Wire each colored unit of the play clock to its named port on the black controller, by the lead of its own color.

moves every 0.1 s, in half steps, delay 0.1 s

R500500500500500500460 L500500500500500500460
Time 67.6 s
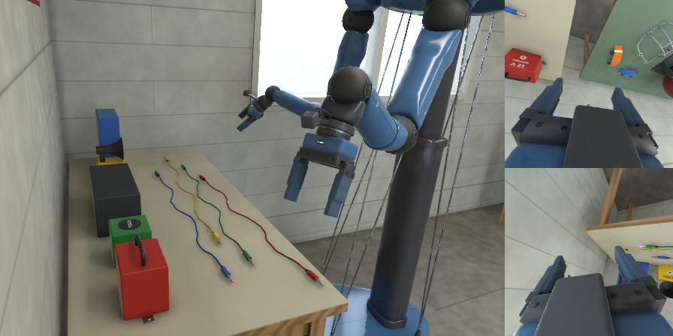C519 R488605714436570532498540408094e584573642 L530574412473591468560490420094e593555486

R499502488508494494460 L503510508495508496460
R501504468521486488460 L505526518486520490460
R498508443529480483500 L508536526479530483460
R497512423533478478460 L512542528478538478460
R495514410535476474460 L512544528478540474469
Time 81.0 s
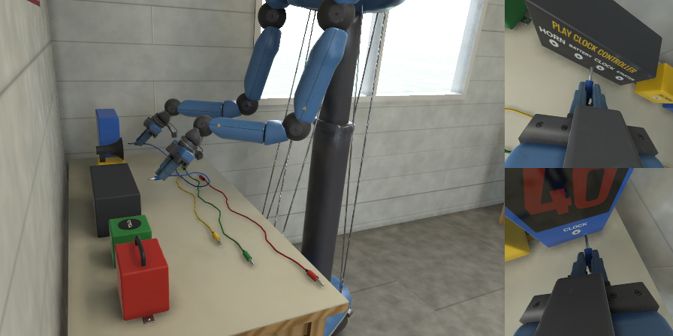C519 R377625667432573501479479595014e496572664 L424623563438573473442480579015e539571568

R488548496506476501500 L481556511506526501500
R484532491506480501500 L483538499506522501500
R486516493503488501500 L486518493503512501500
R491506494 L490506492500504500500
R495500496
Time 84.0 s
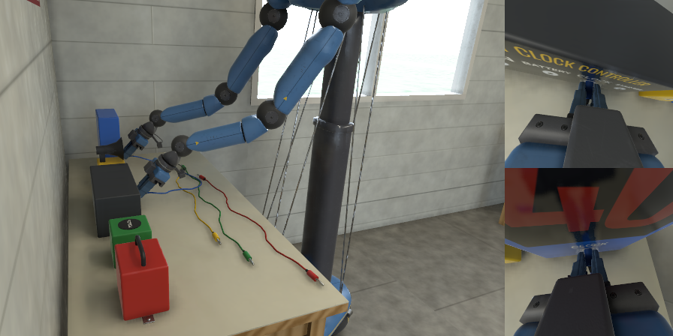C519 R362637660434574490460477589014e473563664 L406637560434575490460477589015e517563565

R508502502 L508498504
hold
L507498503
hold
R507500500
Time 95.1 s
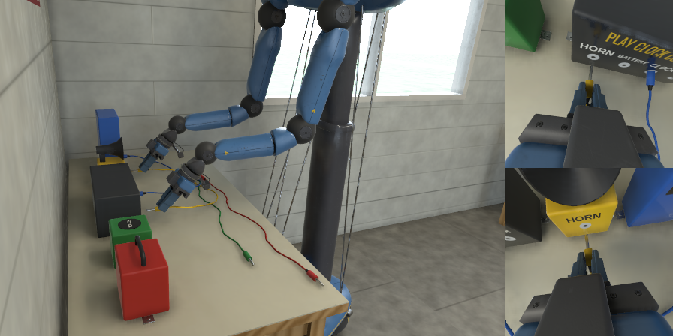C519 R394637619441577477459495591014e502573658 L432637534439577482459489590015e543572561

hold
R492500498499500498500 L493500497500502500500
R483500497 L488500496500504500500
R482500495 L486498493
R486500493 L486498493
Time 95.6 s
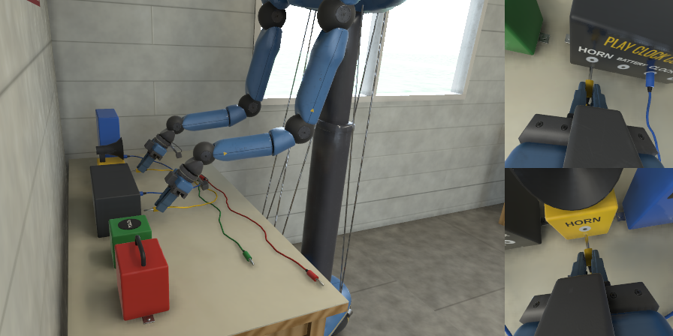C519 R391637619442578477458496591014e500572657 L430637533439577483460489591015e542572561

R486500493 L487500494
R487500494 L487500494
R484498494 L486500493
R480498492 L482498491
R475500488 L473498489
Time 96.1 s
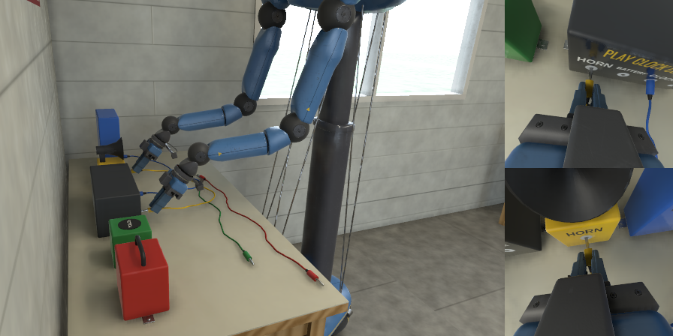C519 R388637617441578477458496591014e495571656 L427637532439577482460489591015e537571559

R469500487 L468500488
R468500485 L467500486
R466500484 L467498486
R466500484 L467498486
R469500487 L469500489
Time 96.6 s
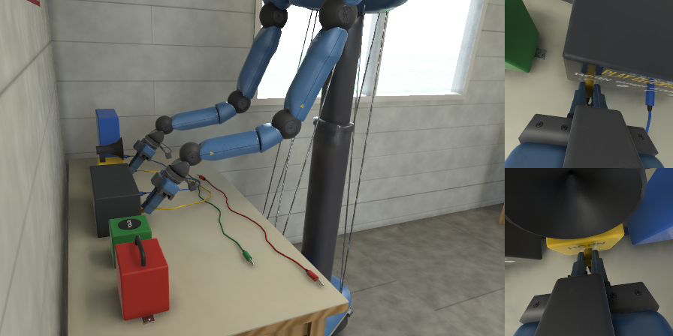C519 R382637614442578477459496591014e487568653 L421637529440578483460489591015e529568557

hold
R471498488 L472498490
hold
hold
R484500494 L485500496
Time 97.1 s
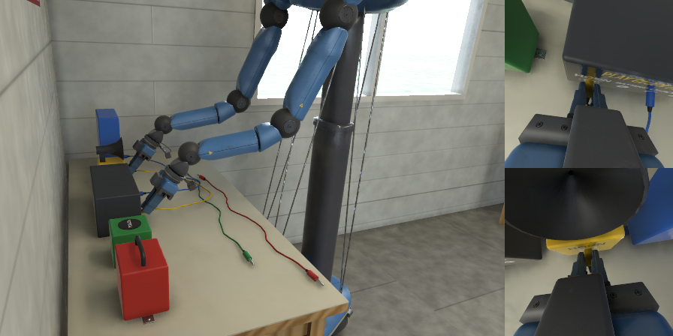C519 R382637614443579478459496591014e486568652 L421637529441579483460490591015e528567557

R497500499 L497500502
R504500502 L505500504
R507500503 L509500506
R507500503
L508500504
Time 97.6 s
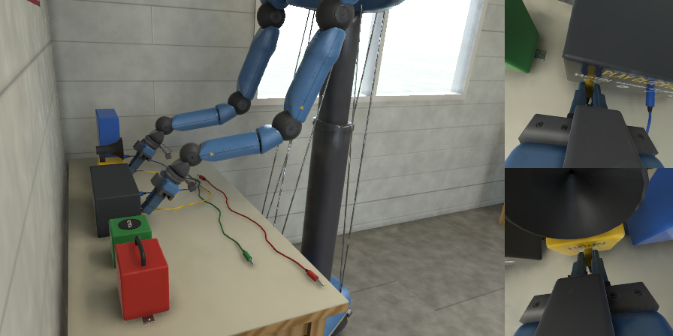C519 R382637614442578477459496591014e489569653 L421637529439577482460489591015e531569558

hold
hold
R503496501 L503496501500500500500 B500500500
hold
hold
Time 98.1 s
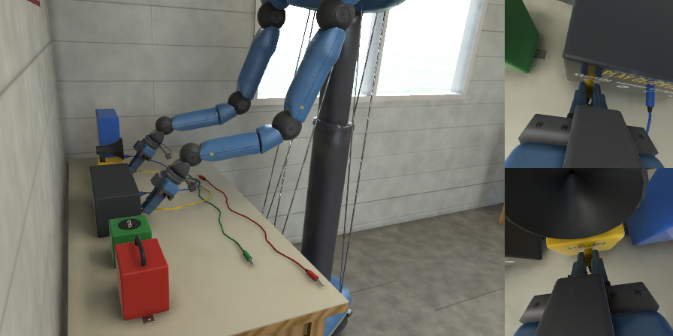C519 R382637614442578477459496591014e489569653 L421637529439577482460489591015e531569558

hold
R503498501 L503498501
hold
hold
hold
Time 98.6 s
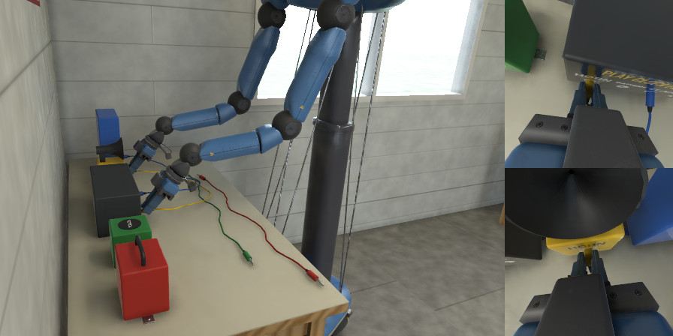C519 R382637614442578477459496591014e489569653 L421637529439577482460489591015e531569557

R503498501500500500518 L503498501500500500517
hold
hold
hold
hold
R500498500
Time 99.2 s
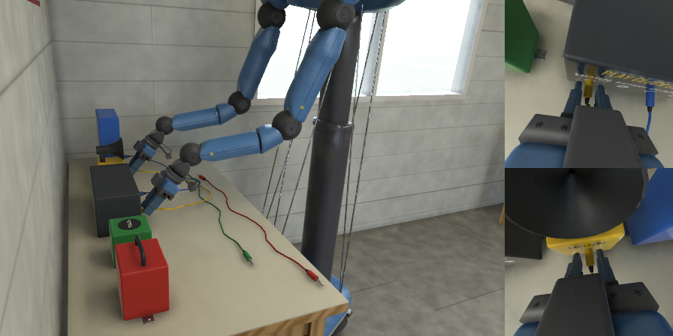C519 R382637614442578477459496591032e489569653 L421637529439578483460489591032e531569557

hold
R511490505500502500500 L511492502
R528476513498504501500 L529476504497498499500
R538470518498512501500 L546466501497488499500
R537468523500524500500 L555462492498476501500
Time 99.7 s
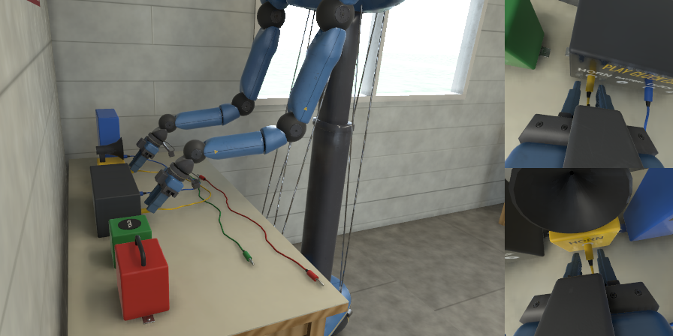C519 R386634616441578478461496592032e493571655 L425634529440578480458490590032e535570559

R537468526500532500500 L558466483498468501500
R537472526500536500500 L559472477497464499500
R535478527499538498500 L559476473498462497500
R536482529497538499500 L559480470498462497500
R540484531498538501500 L561484469497464499500
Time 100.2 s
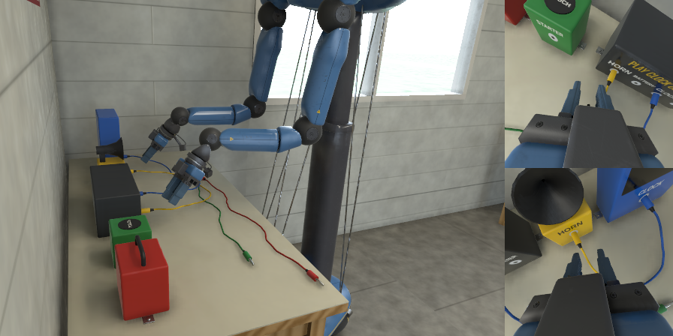C519 R396626624437578498492497600032e505573658 L442625524450578461432492572032e549573562

R541486533500538500500 L565486468497464499500
R543486532500538500500 L565488468499462498500
R543490532498538501500 L565490468498462497500
R543492532498538501500 L565494468498464497500
R543496532499538498500 L563496468498464497500
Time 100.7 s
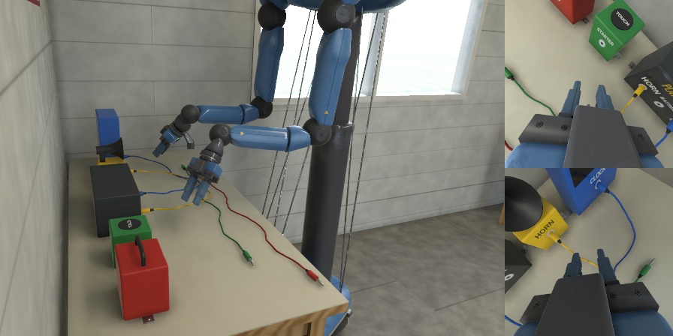C519 R408623633440578519529498596032e512574660 L460622515468577445410494544032e557574564

R543496532499538498500 L565498468498462497500
R544498533500538500500 L565498468499462498500
R546502532500538500500 L565500468501464497500
R546504532500538500500 L565504468501464497500
R546508532500538500500 L567508470501462497500
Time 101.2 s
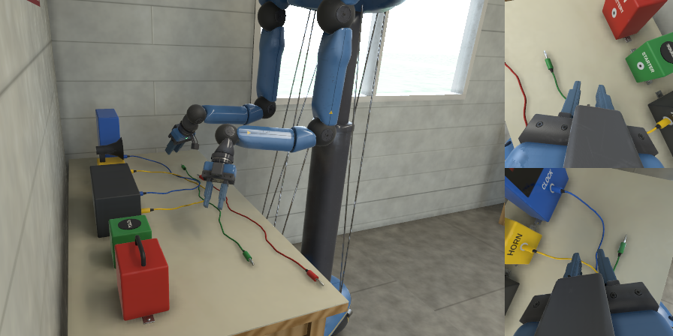C519 R419622641450578537558499581032e516574662 L477622507488577438401496514032e561574565

R544510533500538500500 L565510471499462496500
R543516532500538500500 L562516471499464496500
R541522528498538501500 L560522472499464498500
R534526523498534501500 L550524478499466498500
R528528517500530500500 L536526486501470497500
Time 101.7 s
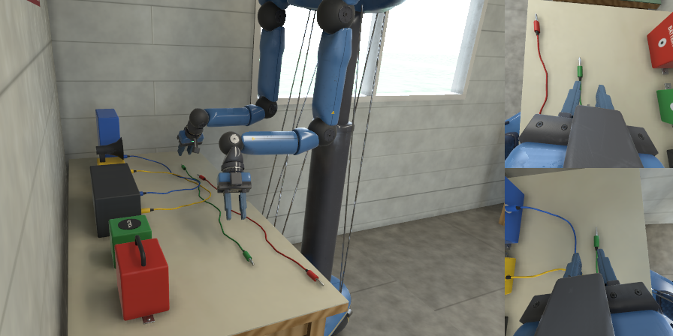C519 R432627650467578553585501552032e518574663 L496627499515577438403499475032e561574565

R517524511500522500500 L519522492501478497500
R505518504500512500500 L509516499501488497500
R501510502 L503508501500496500500
L500504500
R503500501
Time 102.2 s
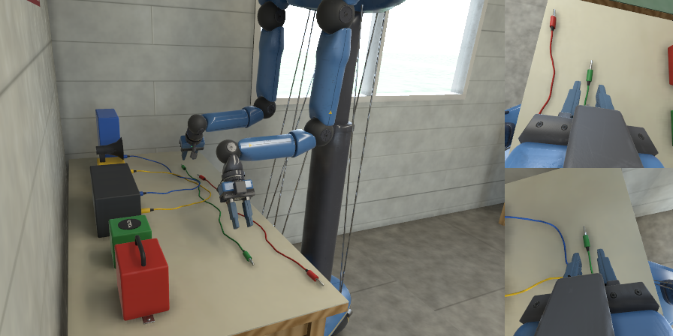C519 R435632652475578558592501539032e516574662 L500631497525577441408500461032e558574564

hold
hold
hold
L500500500500498500500
hold
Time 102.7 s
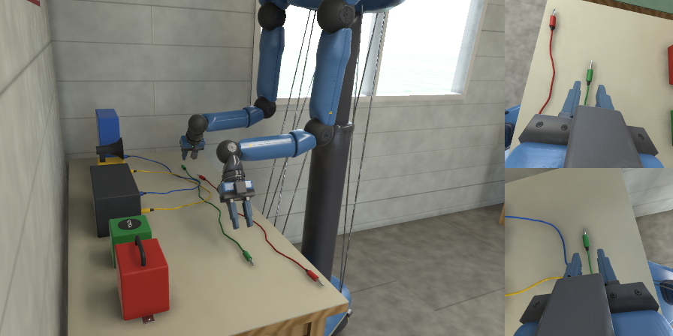C519 R435632652475578557592501540032e516574662 L500631497524577441408500461032e558574564

R498500501
hold
hold
R498502501 L502502499
R491514511 L505514489
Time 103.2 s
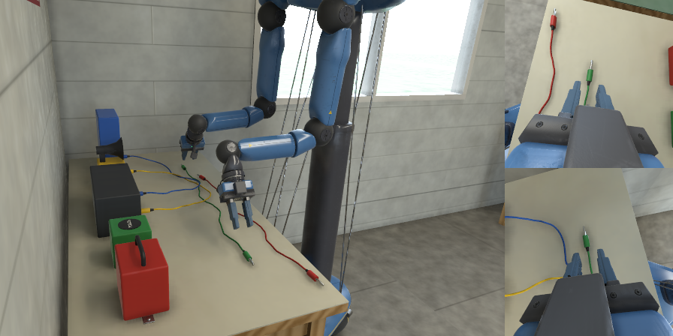C519 R435632652475578557592501540032e516574662 L500631497525577442408500461032e558574563

R484526523 L507528478
R482530527 L507534474
R483532526 L507534474
R485534524502498499500 L508534476501502502500
R488534525 L511534476
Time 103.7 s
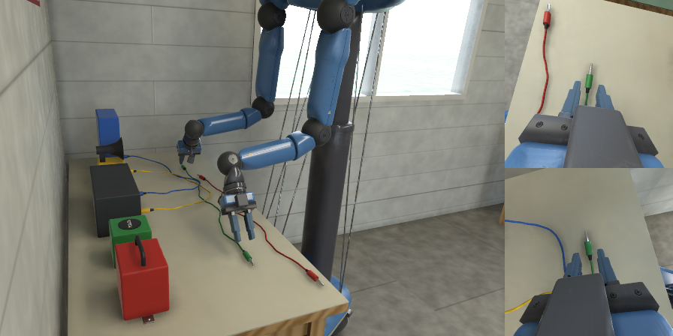C519 R431639658475578557592500540032e514574662 L502639492525577442408500461032e556574562

R490530521 L508532480
R492526517 L506528484
R495520511 L505520489
R497512507 L503512493
R499506503500498500500
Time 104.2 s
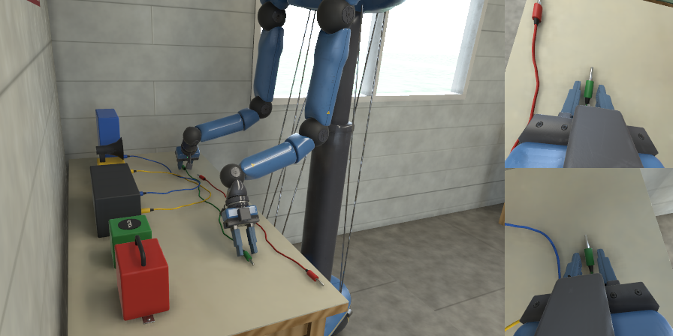C519 R428647663475578558592500540032e512574661 L504647487524578442408500461032e554574560

L502500499
hold
R500498500500500500468 L501500502502500499469
hold
hold
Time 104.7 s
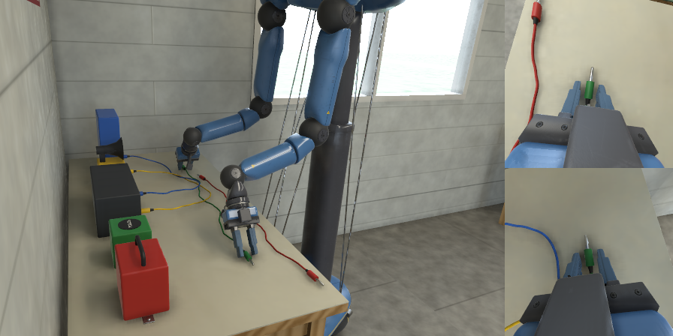C519 R429648664474578558591499541032e512574661 L504648486524578442408500461032e553574560

hold
hold
hold
hold
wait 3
R500478500498494501500 L499478498500506500500
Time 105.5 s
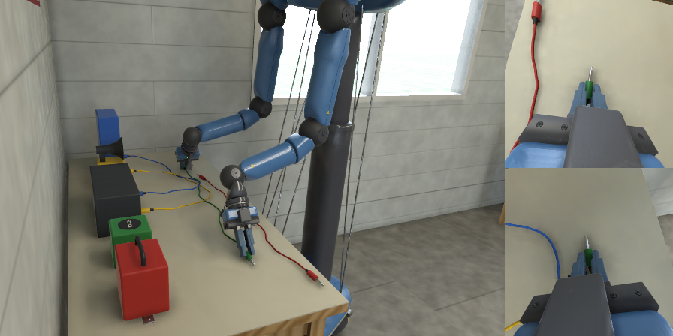C519 R428648664475578558591499541014e511574661 L504648486524578442408500461014e553574560

R497454499498486501500 L497454499500514500500
R495432496499478503500 L494434499499522498500
R493414493499470503500 L492420498499530498500
R488402486499466503500 L489414498499532498500
R484398477499466503500 L484414498499532498500
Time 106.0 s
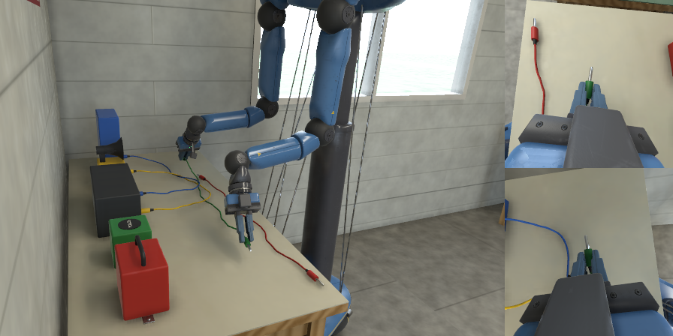C519 R427633662464578551583501556014e520574665 L503634486515578439403501477014e560574564

R481402465499468503500 L477416498499532498500
R478406452499468503500 L472420497501532497500
R476414439498466501500 L466422499501532497500
R477424426498466501500 L458424502499532498500
R478438413498468501500 L448428506499534498500
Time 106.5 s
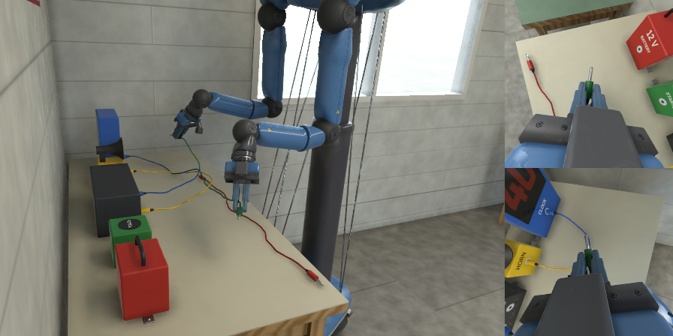C519 R422607651448578536561504579014e523574666 L496611486497578437400503508014e564574567

R480454405498468501500 L441438508499534498500
R480470398498466501500 L428454512500532500500
R481486392497466502500 L419472516500532500500
R484506390497466502500 L418498518499534498500
R488522392496466501500 L422524521499534498500
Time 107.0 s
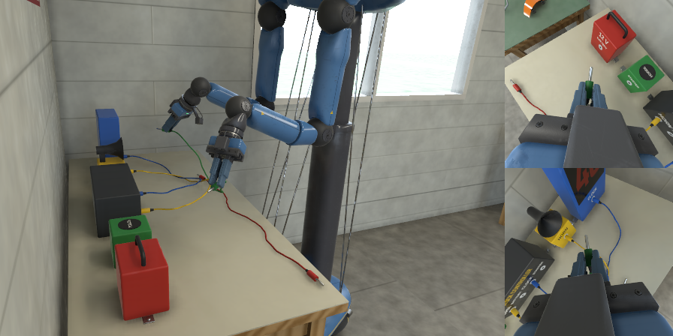C519 R417595624439577517533506594014e514574660 L478596489478577441408504539014e557574562

R490540398496466501500 L433548518500532500500
R490554406496466501500 L445562518500532500500
R495570417497466499500 L455572516500534500500
R496580428497466499500 L466578513500534500500
R496592440497466499500 L473584511500532500500
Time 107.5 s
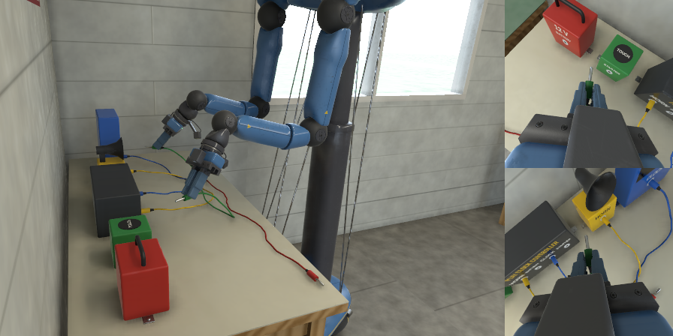C519 R414607597437577495501508600014e508573655 L460609493462578450425506566014e553574560

R498596453494466499500 L479584509500532500500
R497588466494466499500 L482580505497532499500
R494576477497468499500 L482574502497532499500
R490558485497472499500 L483556499500528500500
R486540490497476499500 L485536496500522500500
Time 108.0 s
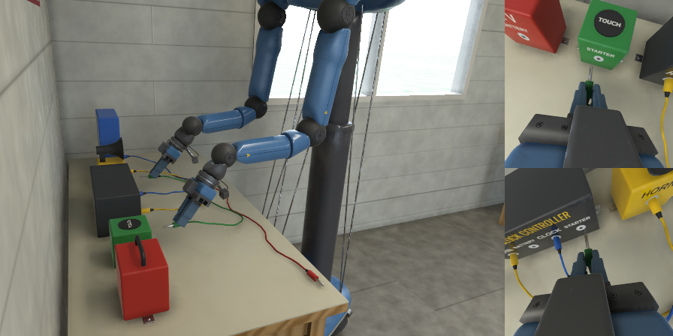C519 R413629584441577475472510596014e506573653 L454630495450577461447507584014e551573558

R487520494499486498500 L488518496500512500500
R491508497 L492508498500504500500
L494502499
L497498499
hold
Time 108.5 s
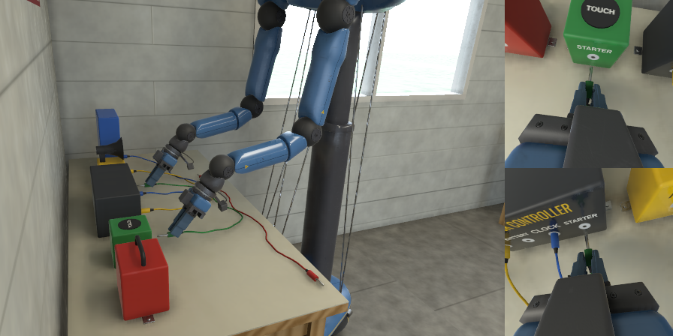C519 R410637582446577466459512590014e502572651 L450637494445577469459508591014e547573555

R500500500
hold
hold
R493500497 L493500497502500499500
R486500493 L487502494
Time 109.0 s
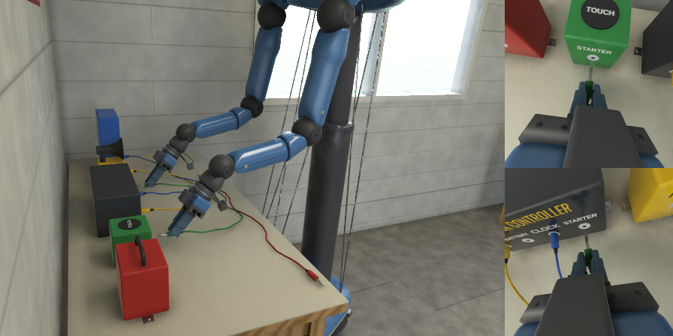C519 R410637582446577466459512590014e502572651 L450637494445577469459507591014e547573555

R483500492 L484502494
R486500493 L486500493
R487500494 L486498493
R487500494 L487498494
R484498494 L483498492
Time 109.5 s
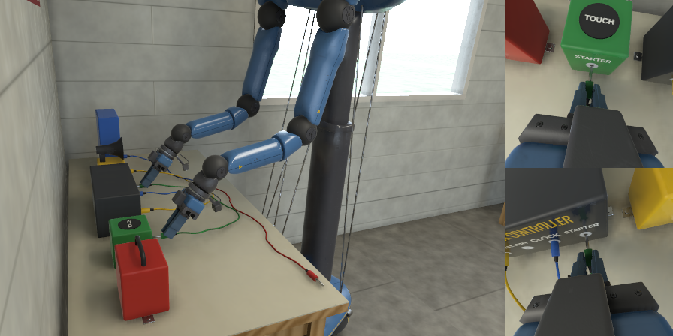C519 R406637580446577466459512590014e498571648 L445637492445578469459507591014e543571553

R480498492 L480500492
R473500489 L476500489
R469498487 L469498487
R468498488 L467498486
R466498484 L467498486
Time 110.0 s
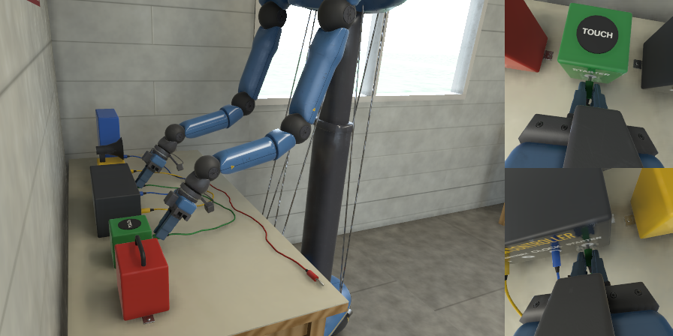C519 R401637577447578466459512590014e493569644 L440637490446578469459507591015e537569549

R466498484 L463498484
R468500485 L466498484
R469498487
hold
hold
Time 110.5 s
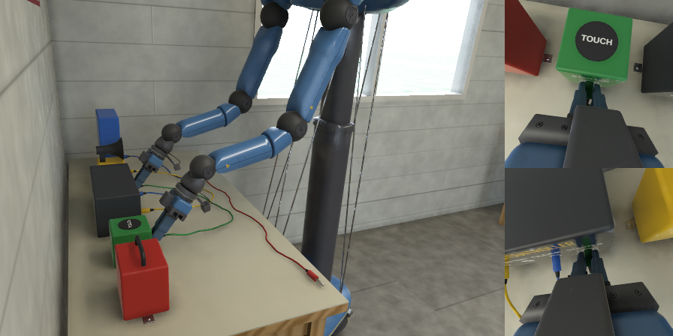C519 R399637577448578466459512590014e488567641 L438637489447579470459507591015e532567546

R484498494 L484498494
R496498498 L497500499
R503500501 L502500503
R507500503 L505500504
R505498504 L505498504
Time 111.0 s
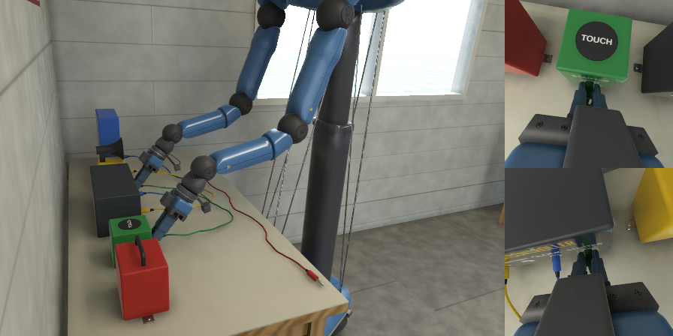C519 R399637577447578466459512591014e491568643 L438637489446578469459507591015e535569548

R505498504
hold
hold
R504496502 L504496502500500500500 B500500500
R504496502 L504496502
hold
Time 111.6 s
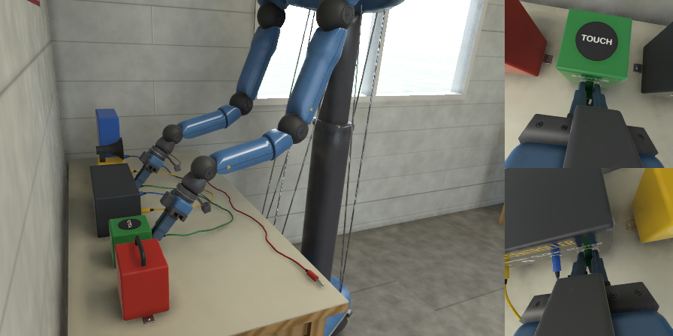C519 R399637577447577466459512590014e491568643 L438637489446578469458507591015e535569548

hold
R501498502 L501498502
hold
hold
hold
R503498501500500500518 L503498501500500500517
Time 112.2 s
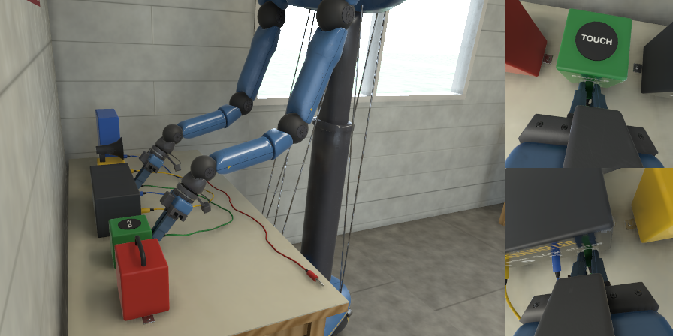C519 R399637577447577466459512591014e491568643 L438637489446578469458507591015e535569548

hold
hold
hold
hold
hold
hold
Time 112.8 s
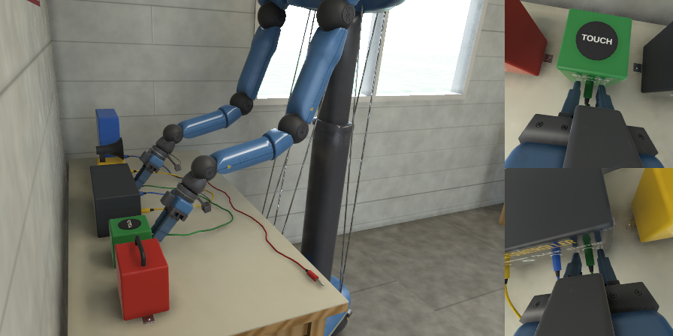C519 R399637577447577466459512591032e491568643 L439637489446578469458507591032e535569548

R509490506 L511490505
R524476518500502500500 L528476510
R537468526503512501500 L549468508501490502500
R540468531503524501500 L566464502503474501500
R539470534503530498500 L575466493503466498500
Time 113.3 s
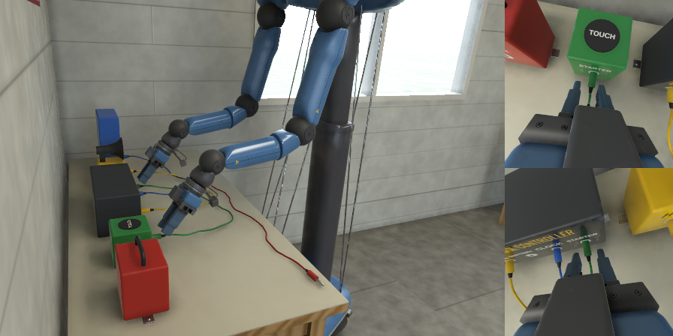C519 R405632581444578470465511593032e497571647 L446632490447578466453506588032e542571552

R538474535503530498500 L576472488503464498500
R538478535503532498500 L577478485503464498500
R538482535503532498500 L577482485503464498500
R540484538503532498500 L581486484502464499500
R541486540502532496500 L583488483502464499500
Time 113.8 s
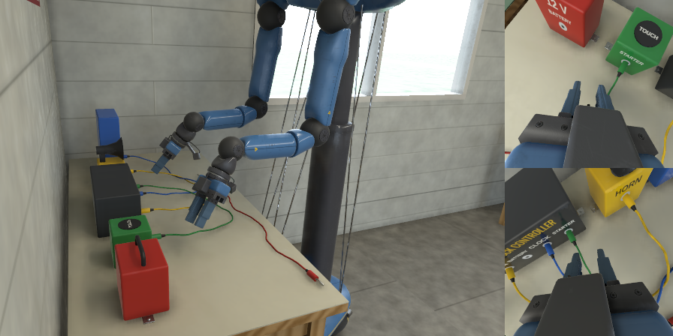C519 R415626590440579488492509599032e507573653 L466625488461580455429505570032e554574560

R543488539502530496500 L582488482503464498500
R544490540502530496500 L582490482504464499500
R543492539502532496500 L580494483503464501500
R544496538502532496500 L582496482503464498500
R544496538502530496500 L582496482504464499500
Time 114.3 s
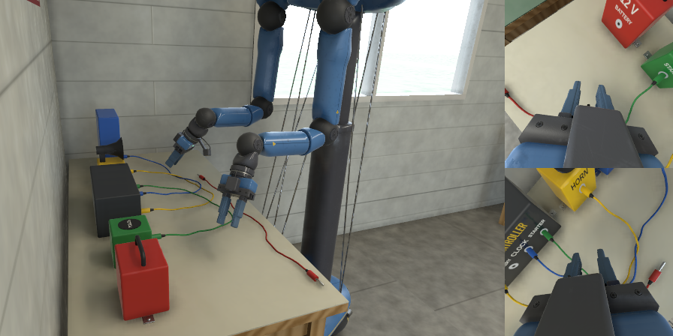C519 R428623602443581509525506597032e512574658 L491623483480582446408503538032e562574566

R544498540502530496500 L582498482503464501500
R546498539502532496500 L582500482503464501500
R546500539501532494500 L581502484503464501500
R546504539501532494500 L580504483503464501500
R547506538499532496500 L583506483504464499500
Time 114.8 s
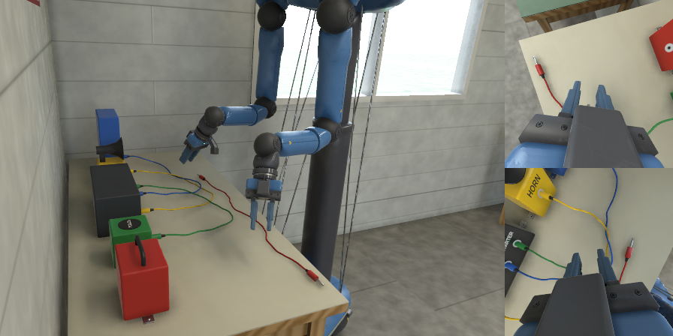C519 R440622613452583526553504585032e516574662 L514623478498584446400501505032e566574571

R547508538499530496500 L581508484503464501500
R544512538499530496500 L578512484503464501500
R543516536499532496500 L578516484503464501500
R545520535499532496500 L575520483503464501500
R539524529499530496500 L562524488503466501500
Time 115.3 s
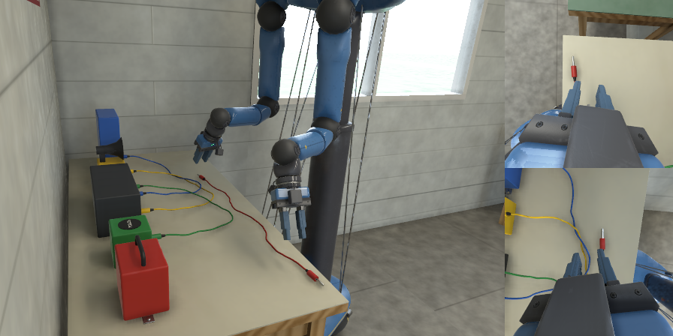C519 R453626624465585539576502565032e519574666 L536626474515586451405500470032e566574572

R527528523499528496500 L542526494501470502500
R516526513499520496500 L522522497501478502500
R508518504499512498500 L511516498500488500500
L504508499
R500502500 L500502500500498500500
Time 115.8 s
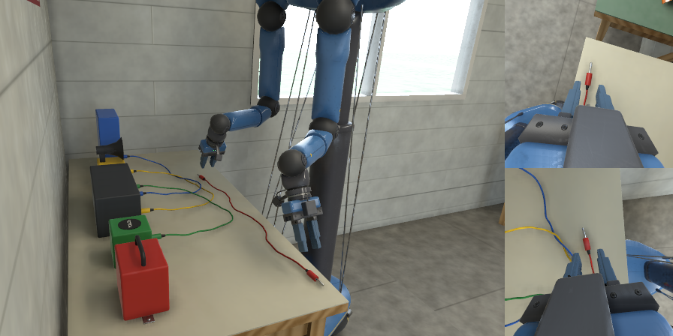C519 R458632628475586544587500549032e520574667 L545632472524587456413500451032e564574570

hold
hold
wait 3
L498500501
hold
hold
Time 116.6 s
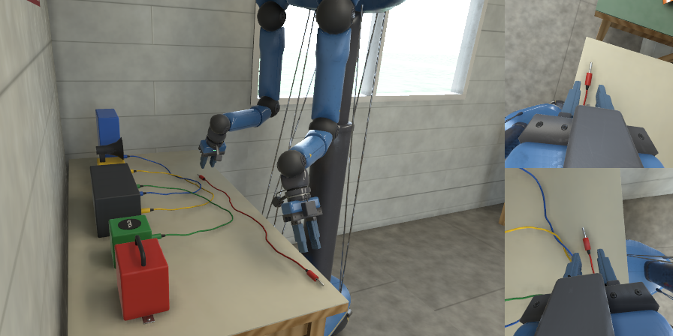C519 R458632628475586544587500549032e520574667 L545632472524587456413500451032e564574570

R498502501 L500502500
R495516503507498503500 L498514501495500496500
R492530506511496505500 L498528501488502493500
R491534508512494507500 L502534496486502493500
R489532512513494508500 L506532491486500493500
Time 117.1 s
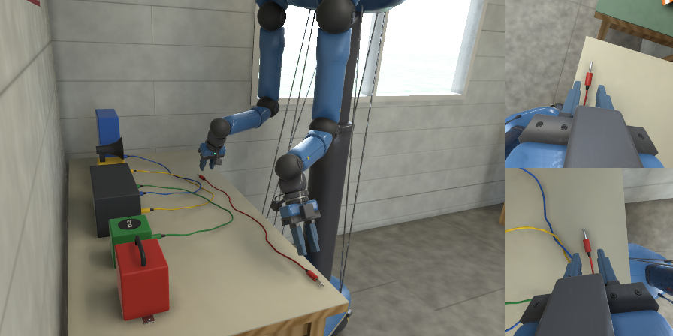C519 R458635629473585546587500550032e519574666 L544634472526585454413500451032e564574571

R487530516513494508500 L506530487487500492500
R488530518512494507500 L506530484488500493500
R489530517508496504500 L509528484489500495500
R490526514504498502500 L510526486
R492518510501500502500 L508520490
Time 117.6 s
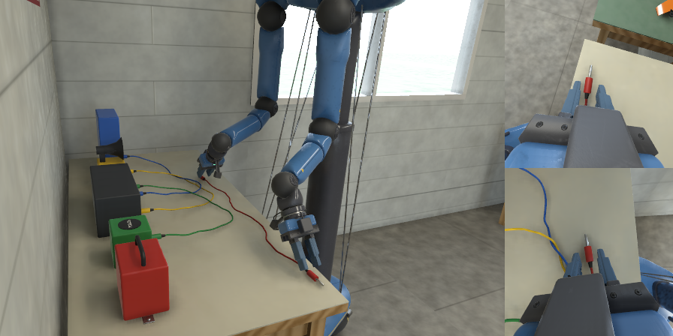C519 R454644633465576554584500555032e518574664 L546644469532576443413500451032e563574569

R496512505 L503512493
R499506503 L501506497
hold
hold
R500500500500500500468 L501500502500500500469
